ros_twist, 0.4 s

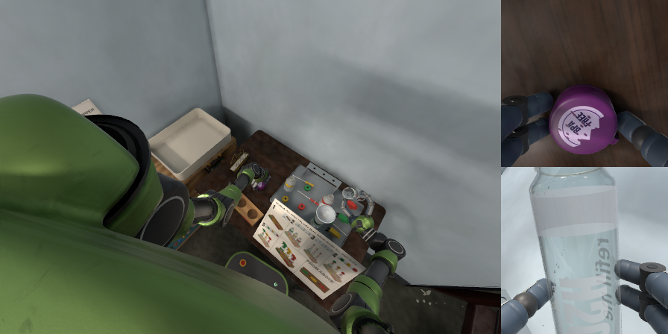R 587 -202 292, 78 56 27, 28 -71 64, 48, tips 0 -33 145, 12 32 146, -12 32 146. L 550 227 19, 0 0 -100, 84 -54 0, 51, tips 0 34 145, 12 -34 147, -12 -34 146. Base. Camera 93 34 1043, 45 26 -86, 50 -87 0

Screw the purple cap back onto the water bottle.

right_twist: {linear: {x: 0.000, y: 0.000, z: 0.000}, angular: {x: 0.00, y: 0.00, z: 0.00}}
right_gripper: {position: 0.034}
right_thumb: {thumb_x: 0.000, thumb_y: 0.000, thumb_z: 0.000}
right_index: {index_x: 0.000, index_y: 0.000, index_z: 0.000}
right_middle: {middle_x: 0.000, middle_y: 0.000, middle_z: 0.000}
left_twist: {linear: {x: 0.000, y: 0.000, z: 0.000}, angular: {x: 0.00, y: 0.00, z: 0.00}}
left_gripper: {position: 0.032}
left_thumb: {thumb_x: 0.000, thumb_y: -0.014, thumb_z: -0.002}
left_index: {index_x: 0.000, index_y: 0.009, index_z: -0.002}
left_middle: {middle_x: 0.000, middle_y: 0.010, middle_z: 0.000}
cmd_vel: {linear: {x: 0.000, y: 0.000}, angular: {z: 0.000}}
